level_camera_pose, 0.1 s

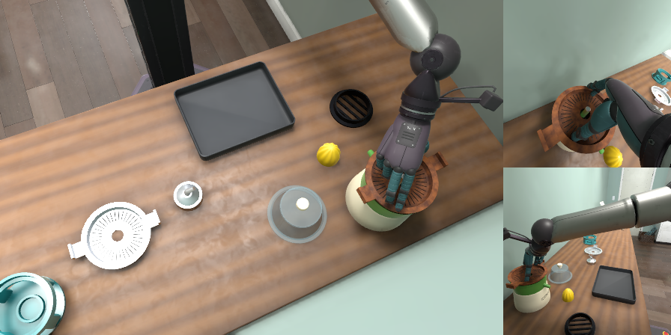R 337 693 266, 26 95 -18, -50 -3 -87, 96, tips 14 -7 124, 25 110 122, 6 99 127, -10 40 66, -21 39 60. Camera 847, 4 92 38, 100 -5 0
R584673316526595482450497413096t500500500i500500500m500500500r500500500l500500500

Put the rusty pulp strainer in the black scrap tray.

R584673316526595482450497413095t502476489i499496502m499524494
